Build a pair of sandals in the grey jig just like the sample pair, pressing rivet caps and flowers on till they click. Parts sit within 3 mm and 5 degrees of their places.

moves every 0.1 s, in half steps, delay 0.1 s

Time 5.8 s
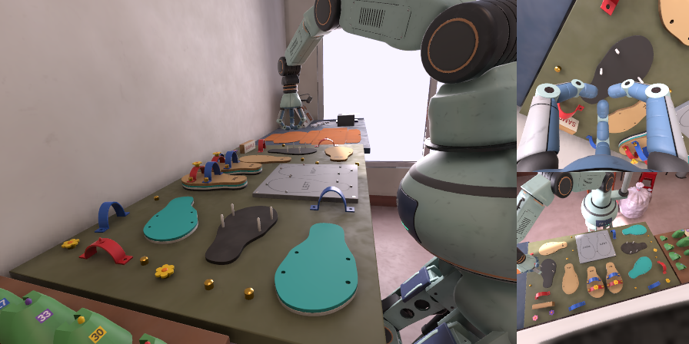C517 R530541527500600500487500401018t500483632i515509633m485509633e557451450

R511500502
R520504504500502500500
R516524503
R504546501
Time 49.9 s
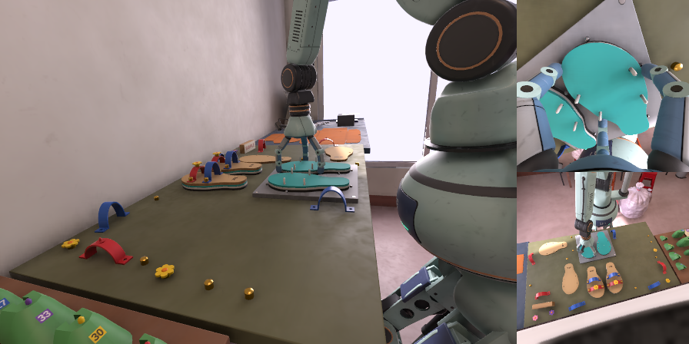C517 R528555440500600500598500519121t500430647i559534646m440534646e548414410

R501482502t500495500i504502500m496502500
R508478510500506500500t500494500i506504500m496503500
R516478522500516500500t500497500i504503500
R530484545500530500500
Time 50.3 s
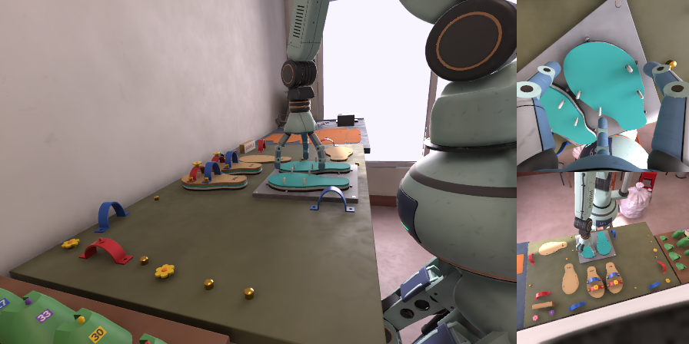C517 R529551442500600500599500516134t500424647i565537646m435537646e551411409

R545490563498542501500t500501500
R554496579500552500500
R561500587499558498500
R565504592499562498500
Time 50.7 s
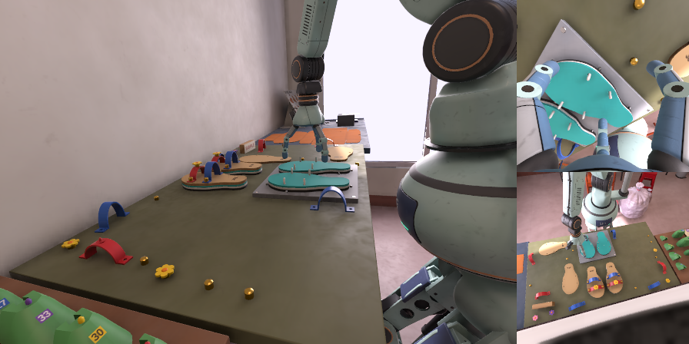C517 R539549457500600500598500481135t500425647i566538646m434538646e557413417

R563508592502562499500
R563510592502562499500
R563512592502562499500
R565514592502562499500
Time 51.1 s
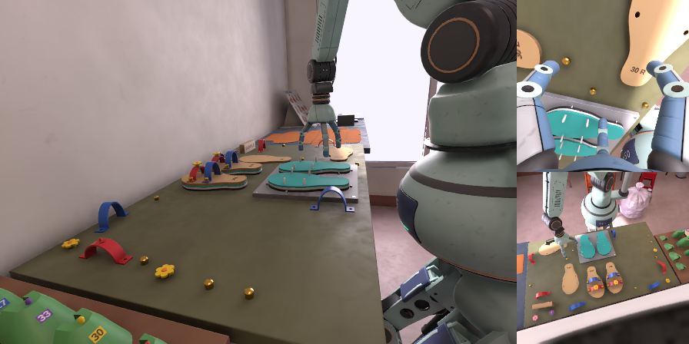C517 R551551474500600499582500443135t500425647i566538646m434538646e561418426

R564512588501560497500
R558512582501556497500
R547512570502548499500
R534510550502534499500
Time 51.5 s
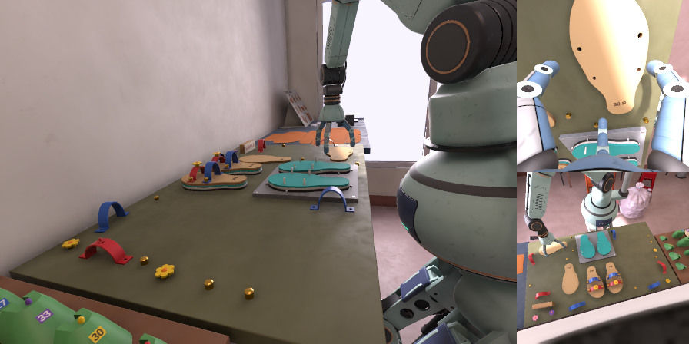C517 R566554496500600499544499410135t500425647i566538646m434538646e570428440

R520508529502520499500
R508504512
R503500503500502500500
hold
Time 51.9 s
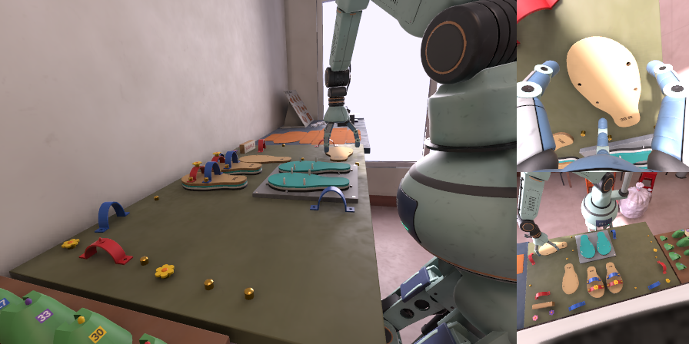C517 R570555502500600500531500405135t500425647i566538646m434538646e572430442

hold
R497506499
R497512499
R497516499
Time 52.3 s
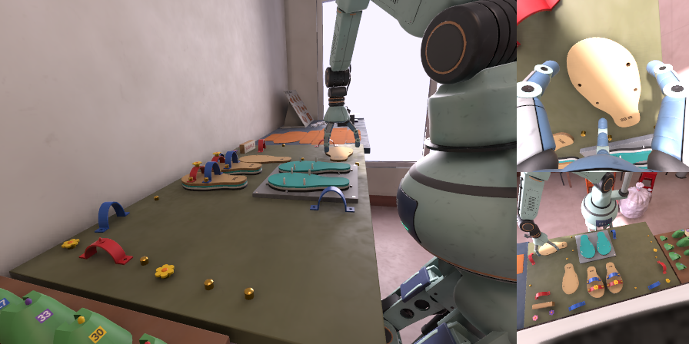C517 R570556501500600500531500405135t500425647i566538646m434538646e572431443

R498518501
R500514500
R500510500
hold
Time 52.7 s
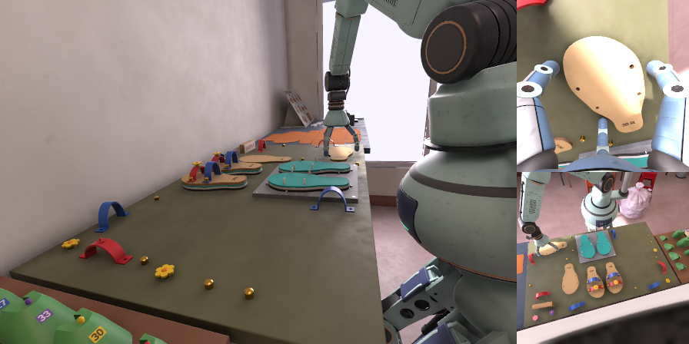C517 R569559501500600500531500405135t500425647i566538646m434538646e571432444

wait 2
Rt500505500i495497500m506497500
hold
Ri495497500m505497500
Rt500502500i497498500m503498500
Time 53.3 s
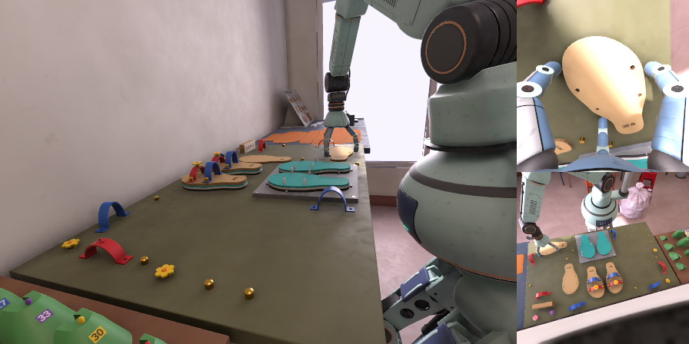C517 R569560501500600500531500405125t500429647i562535646m439535646e571433444

R500502500t500502500i499500500m501499500
R500508500t500500501i496498501m505498501
R500512500t500503501i491495502m510495502
R500514500t500507502i486492502m515492502
Ri485492502
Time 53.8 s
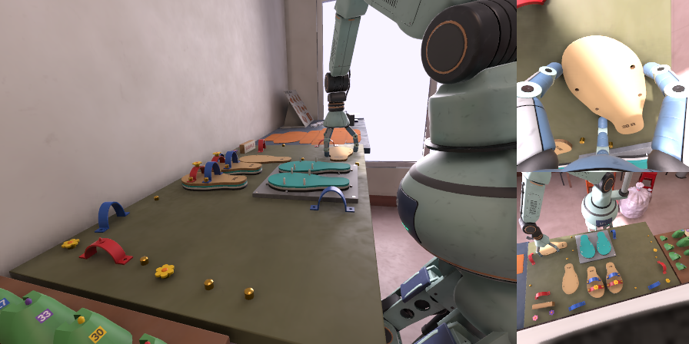C517 R569560501500600500531500405124t500430647i561535646m439535646e571433444

Rt500510501i484491502m517491502
R502512499i484491502
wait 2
Rt500508501i486492502m514492502
Rt500506501i487493502m513493502
Rt500505501i489494502m512494502
R500512500t500504501i490495502m510495502
R500500500t500503501i491495502m509496502
R500498500i492496502
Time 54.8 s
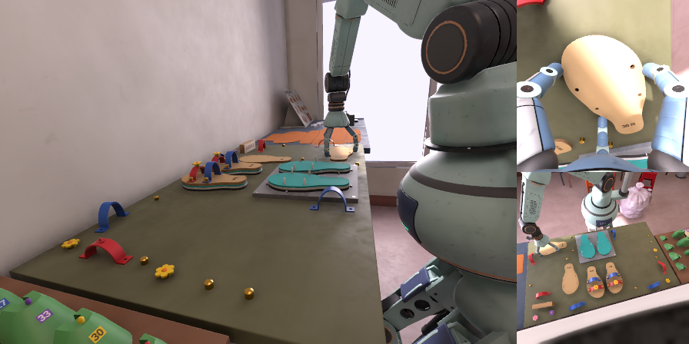C517 R569560501500600500531500405122t500430647i560534646m441533646e571433444

R496492495502496499500t500505500i491495501m509497501
R490482484502490499500t500508501i486494502m513495501
R478476467500478500500t500510501i484492501m515494501
R465472447500462500500t500509501i485493501m514494501
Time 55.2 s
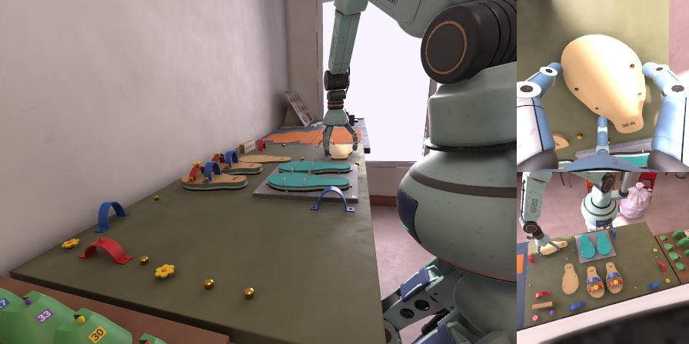C517 R567556498500600500540500408121t500431647i560534646m442533646e570429441

R453472430500450500500t500508501i486493501m513495501
R441470414498440501500t500507501i487494502m511496501
R437472409498434501500t500505501i489495502m510497501
R439474407500432500500t500504501i490496502m508497501
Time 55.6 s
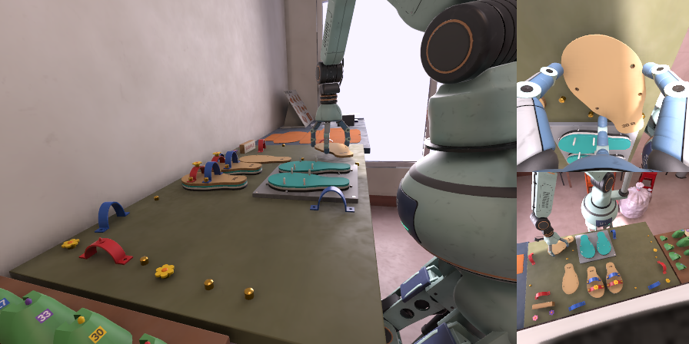C517 R555550480500600501575500434121t500431647i561534646m442533646e564419428

R439478407499434498500i491496502m507498501
R439482407497434499500t500504501
R437486408498434501500m508497501
R437492408498434501500t500506501i488494502m510496501
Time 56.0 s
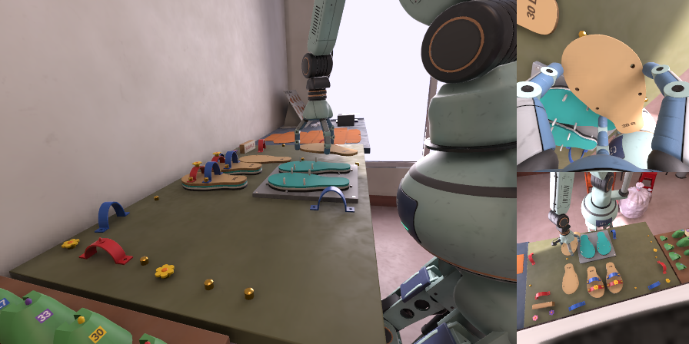C517 R542546459500600501598500480122t500430647i561534646m442533646e558411414

R442498412498438501500t500508501i486493502m512495501
R448502423498444501500i485493502m513495501
R458506440498456501500
R472508461498472501500i486493501m512495501
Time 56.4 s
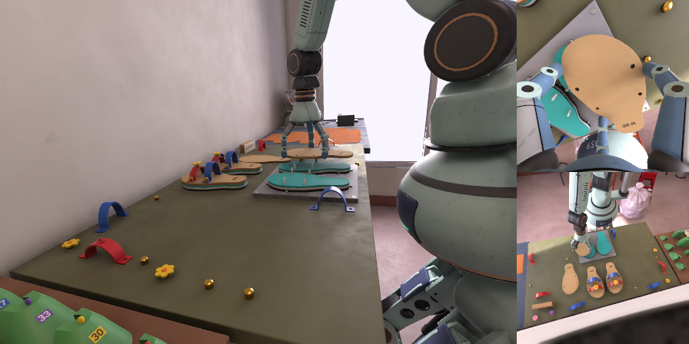C517 R531546442500600501598499522121t500431647i561534646m442533646e554409406

R485506480498486501500
Rt500506501i487494502m511496501
R499500498i488494502m510497501
Rt500505501i489495502m509497501
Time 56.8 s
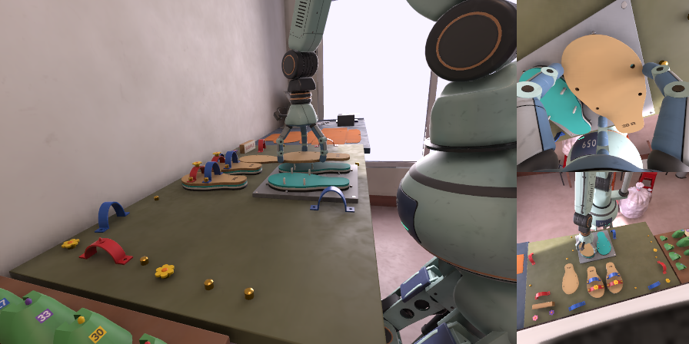C517 R529547440500600500596500528121t500431647i561534646m442533646e552409405

Ri490495502
R500502500t500504501m508498501
R502506499
R503508497t501506501i488494502m509497501
R501510497t501507501i486494502m511496501
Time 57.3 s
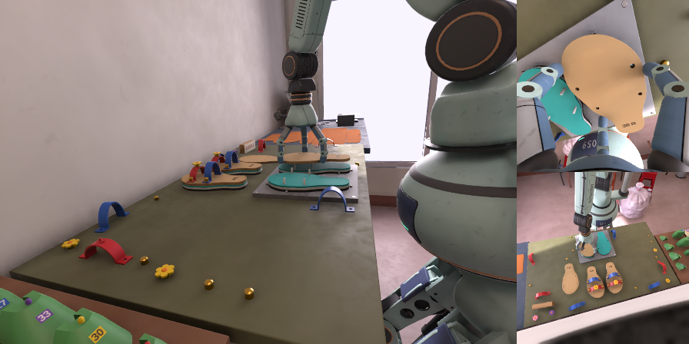C517 R529548439500600500596500528121t500430647i561534646m442533646e552409405

R500512500t501508501i485493502m512495501
R501512502t501508501
R500510500t501507501i486493502
R502510499
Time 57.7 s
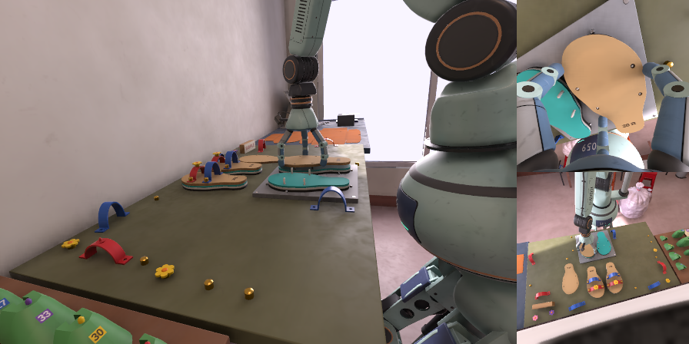C517 R529551439500600500596500528121t500431647i561534646m442533646e551411407

R502512499
R500512500t501506501i487494502m510496501
R500508500
hold
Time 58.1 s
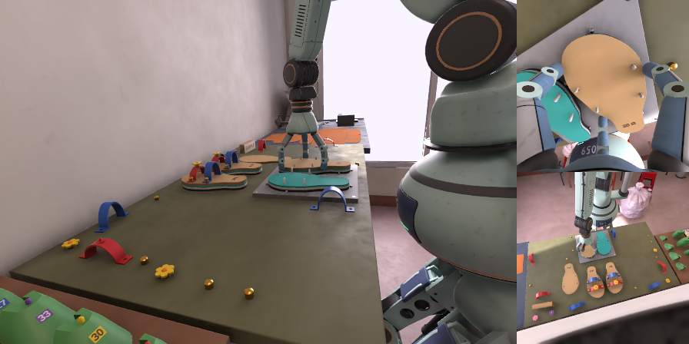C517 R529553439500600500596500528121t500431647i561534646m442533646e550412408

R500502500i488494501m510497501
Rt501505500m509497501
hold
Rt500503501i494497502m505498501
R500500500t500500501i500500501m501500500
R500496500t500498500i502501500m498501500
R500490500t500496500i503502500m496502500
R500484500i503502500
